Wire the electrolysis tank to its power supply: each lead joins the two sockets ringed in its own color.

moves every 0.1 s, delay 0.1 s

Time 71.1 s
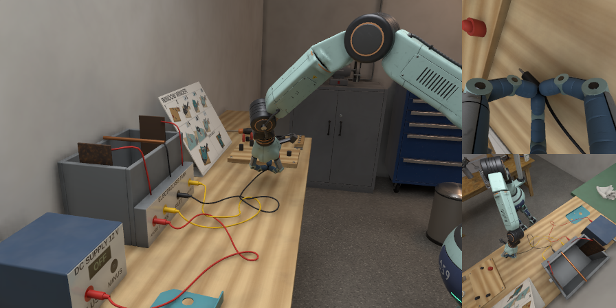C518 R535603538517583554475556421005t500489630i510504633m490504633e578497463

R489483497502496502500t500502499
R482475489503491502500t500502499m509497494
R478472479503485501500m509497494
R476474470503480499500t500501500
R477478464503476498500
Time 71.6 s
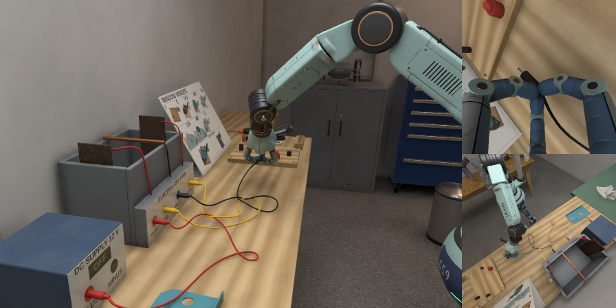C518 R527593533507581558483558421003t500491629i509503633m491503633e581490458

R478482460503474497500
R480486458503473496500t500502500i490497493m510497493
R480489456503472496500i489496493m511496493
R481491455503472496500t500503499i488496492m512496492
R482492455503473496500
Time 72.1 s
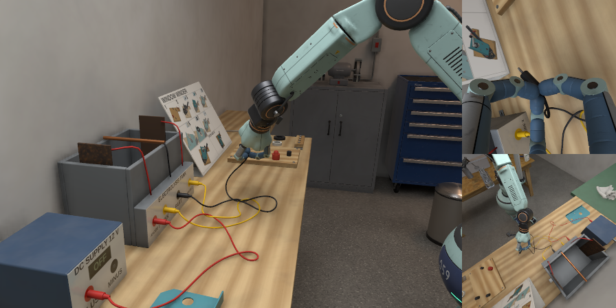C518 R516584514485578561521562425002t500492629i509503633m491503633e586479445

R482494455502475497500t500503499i487496491
R483495455502477498500m513496491
R483496455501480499500
R483497455500484499500t500502499i488496492m511496492
R483498455499488500500t500501500i489497493m510497493
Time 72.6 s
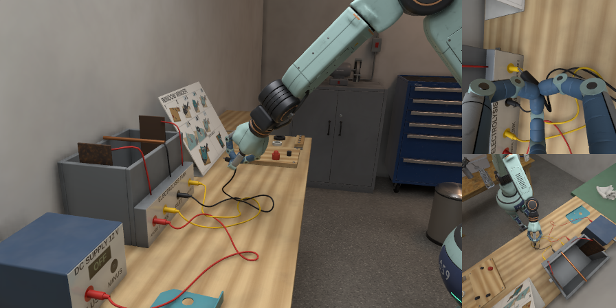C518 R504580487461577551558563449002t500492629i509503633m491502633e591474436

R483499454498490501500i490497494m510497494
R482500453498491501500
R483501454499491501500
R483502455499491501500
R483502455498492501500
